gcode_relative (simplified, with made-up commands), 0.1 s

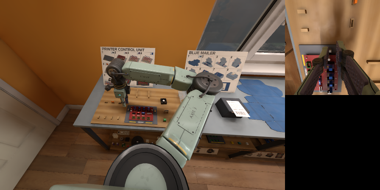R 593 144 84, -1 -1 -100, 100 0 -1, 15. Base. Head 4 48. Camera 234 5 567, 67 5 -74, 7 -100 0

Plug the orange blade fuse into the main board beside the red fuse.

G91 G1 X9.1 Y19.6 Z-2.4
